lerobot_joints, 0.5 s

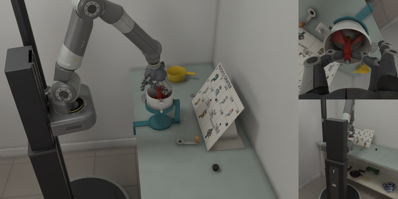R joints 13 17 24 126 -11 32 -121, 518 97 218, 17 12 -98, -57 82 0, 17, tips 0 -23 157, 30 96 176, 0 17 160, -30 95 177. Torso joints 783. Base. Camera 109 -1257 1212, 20 78 -60, 96 -27 -3
{"j1.pos": 12.7, "j2.pos": 16.6, "j3.pos": 23.7, "j4.pos": 126.0, "j5.pos": -11.2, "j6.pos": 32.4, "j7.pos": -121.0, "grip.pos": 11, "thumb_x.pos": 0.0, "thumb_y.pos": -23.0, "thumb_z.pos": 157.3, "index_x.pos": 30.3, "index_y.pos": 95.8, "index_z.pos": 176.2, "middle_x.pos": 0.0, "middle_y.pos": 17.1, "middle_z.pos": 159.6, "ring_x.pos": -30.3, "ring_y.pos": 94.5, "ring_z.pos": 176.7, "t1.pos": 782.9, "forward.pos": 0.0, "left.pos": 0.0, "turn_left.pos": 0.0}

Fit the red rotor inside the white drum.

{"j1.pos": 12.6, "j2.pos": 16.5, "j3.pos": 23.6, "j4.pos": 126.1, "j5.pos": -11.2, "j6.pos": 32.4, "j7.pos": -120.9, "grip.pos": 26, "thumb_x.pos": 0.0, "thumb_y.pos": -33.2, "thumb_z.pos": 157.6, "index_x.pos": 30.3, "index_y.pos": 112.9, "index_z.pos": 166.2, "middle_x.pos": 0.0, "middle_y.pos": 28.7, "middle_z.pos": 159.9, "ring_x.pos": -30.3, "ring_y.pos": 114.5, "ring_z.pos": 164.6, "t1.pos": 782.9, "forward.pos": -0.1, "left.pos": 0.0, "turn_left.pos": 0.0}
